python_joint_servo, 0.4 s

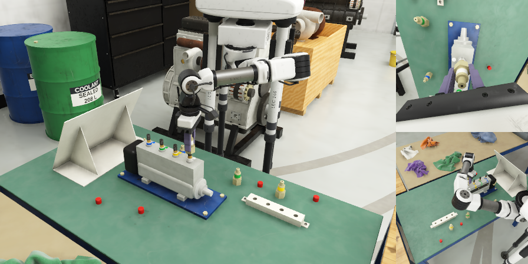R joints -49 108 88 110 72 86 -152, 697 -65 223, -1 0 -100, 100 3 -1, 32. Torso joints 668. Base. Camera 1612 250 809, -83 -26 -48, -30 95 1
arm.servo_j([-0.848, 1.893, 1.539, 1.911, 1.250, 1.494, -2.654])
arm.gripper.move(0.032)
torso.move(0.668)
base.move(0.000, 0.000, 0.000)

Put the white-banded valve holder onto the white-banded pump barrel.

arm.servo_j([-0.847, 1.882, 1.555, 1.919, 1.266, 1.479, -2.659])
arm.gripper.move(0.000)
